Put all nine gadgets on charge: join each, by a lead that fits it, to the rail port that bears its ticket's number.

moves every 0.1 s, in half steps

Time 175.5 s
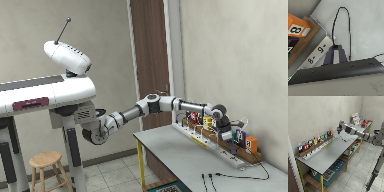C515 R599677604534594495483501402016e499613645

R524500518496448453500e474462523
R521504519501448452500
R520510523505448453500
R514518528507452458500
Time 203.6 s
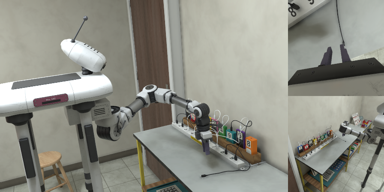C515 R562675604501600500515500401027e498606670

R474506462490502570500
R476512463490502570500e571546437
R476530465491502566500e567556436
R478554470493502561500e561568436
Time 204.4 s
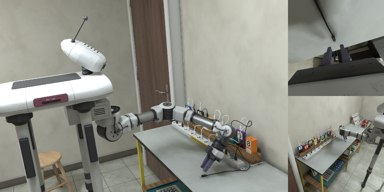C515 R555694594441581492513500401027e519629651

R502526501
hold
R500502500
hold
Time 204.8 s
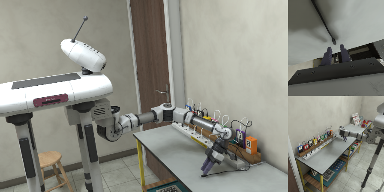C515 R555696594442581492513500401027e519631651

hold
R502510501
R502522501e504506495
R502530501e505510497
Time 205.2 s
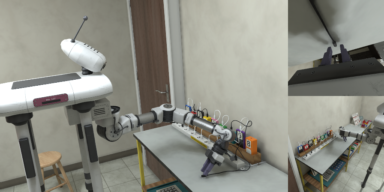C515 R556699595442581492513500401027e519631651

R502530501500500500473e501512496
R500520500
hold
hold
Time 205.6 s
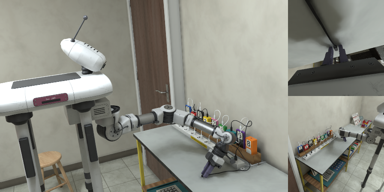C515 R556702595442581492514500401012e519633650

R499502497
hold
R501500498
R501486498
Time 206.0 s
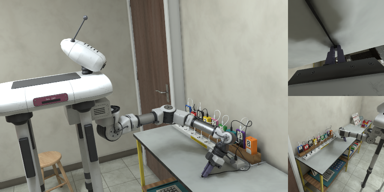C515 R556702595442581492513500401009e519633650

R501464498
R500428500
R500398500e494442506
R506380502499500497500e492430506
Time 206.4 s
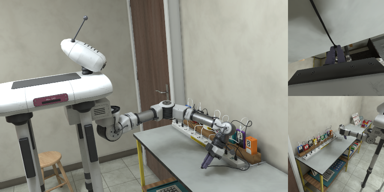C515 R556686594442581492513500401009e519627651

R515376505501500492500e488428505
R540386513503496478500e486430504
R565400519507494460500e479426506
R586420526508492448500e477432507
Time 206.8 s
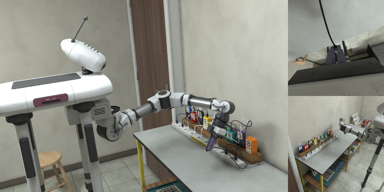C515 R565664597459591494516500401009e516612652

R598440530509492440500e476440509
R605458532512490437500e475452511
R607468533513490435500
R607478533515490435500e484492516
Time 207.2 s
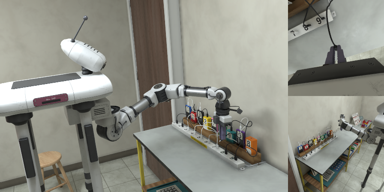C515 R586656604502600500523500403009e511602654

R607484533515490435500e488502517
R605488532517490436500
R605488534518490437500
R604492536518490437500e497496501
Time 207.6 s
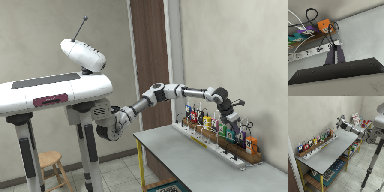C515 R607653610543589513529500404009e510602656

R605496538520490437500e501500498
R603504546520490437500e508512496
R593516549520492444500e513530498
R562536549515496461500e508536507
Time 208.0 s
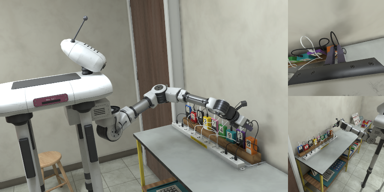C515 R627654620572563528535500406009e511604655

R529550545507498479500e501534515
R507546536
R501532523
hold
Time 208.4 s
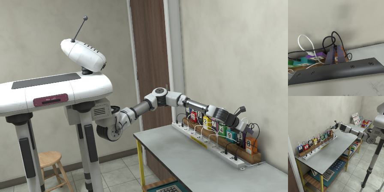C515 R628662626576559529536500407009e511609658

R499506502
hold
hold
R499508504
R500514506501500498500
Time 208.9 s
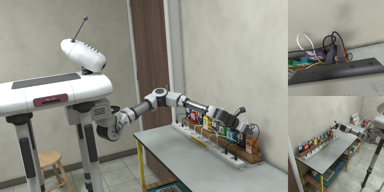C515 R628663627576559529536500407009e511610658

R501516504
R499514502
R500514500
R500516500
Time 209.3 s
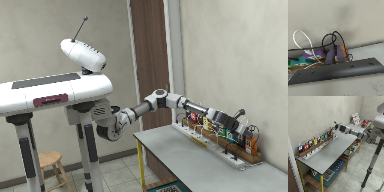C515 R628665627576558529536500407009e511612659

R500520500
R500526500
R500534500e505510497
R500538500
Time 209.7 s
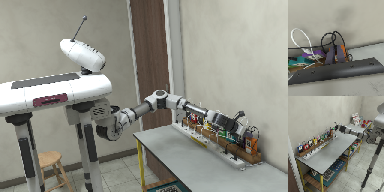C515 R628667627577556529536500407009e511613659

R502538501
R500528500
R502516501
R502502501
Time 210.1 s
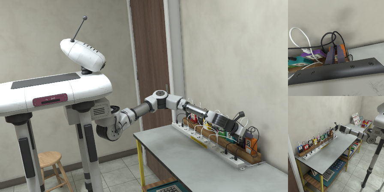C515 R628667627577556529536500407009e511613659

R502500501
hold
R500500500
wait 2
R500500500500500500514
hold
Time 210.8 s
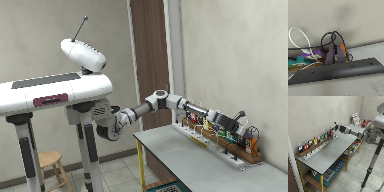C515 R628667627576558529536500407009e511613659

hold
hold
hold
hold
R492494498
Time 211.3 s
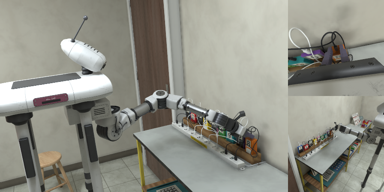C515 R628667627576558529536500407023e511613659

R479484493
R455466483e479464512
R428448475e467446519
R400450472499494502511e461464529
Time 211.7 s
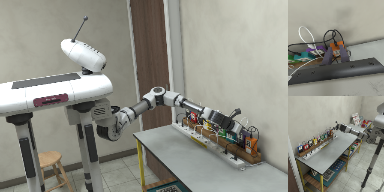C515 R620661624576558529536500407023e507607661

R379470478499484504500e464486533
R368498485498476506525e470492526
R366516490498470506500e478488516
R365528496496466505540e487492508
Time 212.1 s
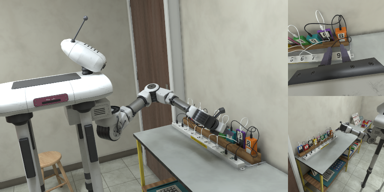C515 R598658620571560537546500411027e500604667

R363538500496464507500e491498510
R365544502496464507529e499508504
R367546503496464507500e504516501
R380542501496466505510e508518501
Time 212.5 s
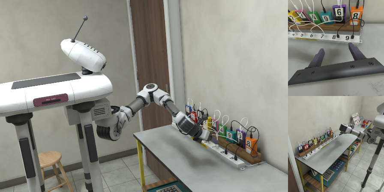C515 R568666620557564552568499426078e499605669

R398536503496472505500e506518500
R424528501499478504503e509512497
R449520502499486504500e507502492
R471510499499492502500e504492493
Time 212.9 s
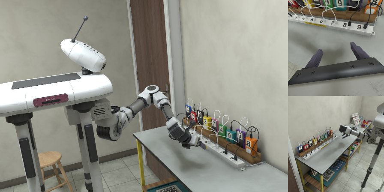C515 R552672620547565559578500438090e500607668

R487504500499496502500
hold
hold
hold
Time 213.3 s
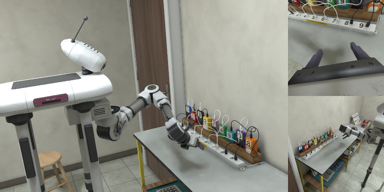C515 R550672620546566560579500439090e501606668

hold
hold
hold
hold
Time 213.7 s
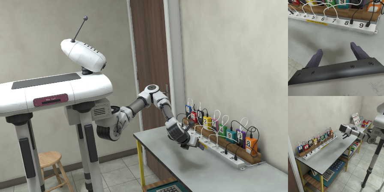C515 R550672620546566560579500439090e501606668

hold
hold
hold
hold
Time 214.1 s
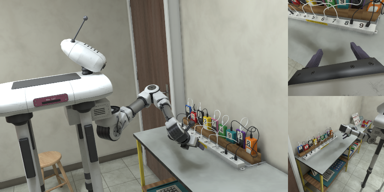C515 R550672620546566560579500439090e501606668

done
